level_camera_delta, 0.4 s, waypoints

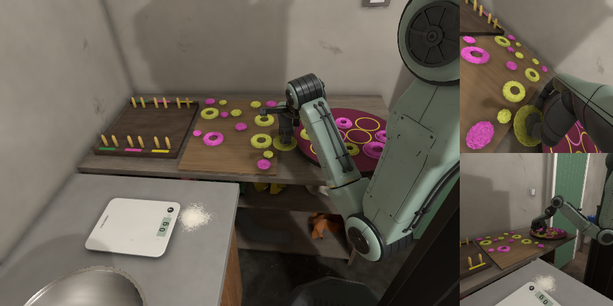R 128 575 722, 0 100 0, 1 0 100, 7, tips 23 37 129, 24 71 131, 8 54 75, -14 52 67. Base. Camera 642, -5 66 75, 100 8 0

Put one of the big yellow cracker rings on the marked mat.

R597505507500511500493t500506498i501494498m500500500r500500500
